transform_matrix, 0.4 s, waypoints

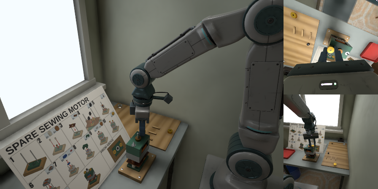R 412 -5 158, 0 0 -100, -40 92 0, 23. Base. Camera 172 511 626, 37 -79 -48, -90 -43 1
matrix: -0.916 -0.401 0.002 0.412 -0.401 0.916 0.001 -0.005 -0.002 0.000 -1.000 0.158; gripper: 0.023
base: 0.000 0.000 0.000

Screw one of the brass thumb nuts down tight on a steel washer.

matrix: -0.916 -0.401 0.002 0.412 -0.401 0.916 0.001 -0.005 -0.002 0.000 -1.000 0.159; gripper: 0.038
